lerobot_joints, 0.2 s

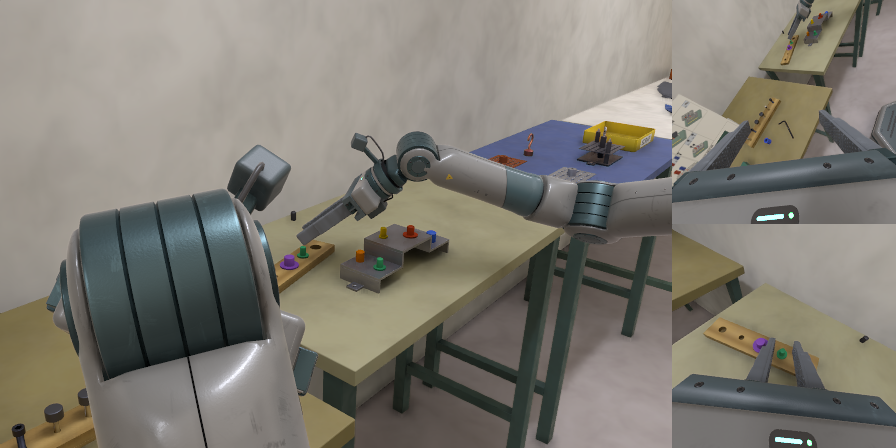R joints 61 25 -51 82 -133 60 15, 862 -106 67, 67 37 -65, 48 -88 0, 33. L joints -4 66 49 124 -78 88 -33, 460 464 261, 63 -47 -62, -75 -57 -33, 128. Torso joints 624. Base. Camera 103 716 544, 59 -71 -38, -76 -65 2
{"right_j1.pos": 60.8, "right_j2.pos": 25.3, "right_j3.pos": -50.9, "right_j4.pos": 82.3, "right_j5.pos": -133.3, "right_j6.pos": 60.4, "right_j7.pos": 14.9, "right_grip.pos": 26, "left_j1.pos": -4.0, "left_j2.pos": 66.2, "left_j3.pos": 49.0, "left_j4.pos": 124.3, "left_j5.pos": -77.5, "left_j6.pos": 88.4, "left_j7.pos": -33.1, "left_grip.pos": 100, "t1.pos": 624.0, "forward.pos": 0.0, "left.pos": 0.0, "turn_left.pos": 0.0}

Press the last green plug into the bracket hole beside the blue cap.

{"right_j1.pos": 60.6, "right_j2.pos": 25.3, "right_j3.pos": -50.9, "right_j4.pos": 82.0, "right_j5.pos": -133.1, "right_j6.pos": 59.8, "right_j7.pos": 14.4, "right_grip.pos": 26, "left_j1.pos": -4.0, "left_j2.pos": 66.2, "left_j3.pos": 49.0, "left_j4.pos": 124.3, "left_j5.pos": -77.5, "left_j6.pos": 88.4, "left_j7.pos": -33.2, "left_grip.pos": 100, "t1.pos": 624.0, "forward.pos": 0.0, "left.pos": 0.0, "turn_left.pos": 0.0}
